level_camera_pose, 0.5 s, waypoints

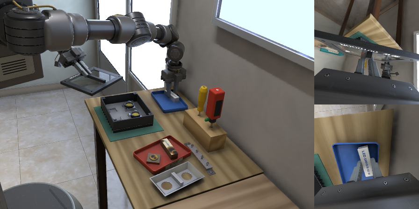R 108 631 1192, 0 100 0, 85 0 53, 25. L -276 537 1154, 70 58 -41, 50 1 86, 11. Base. Camera 658, 3 50 86, 100 -6 0
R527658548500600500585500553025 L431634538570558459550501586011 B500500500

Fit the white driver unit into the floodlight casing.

R527649548500600500585500553022 L431634538571557458550501586000
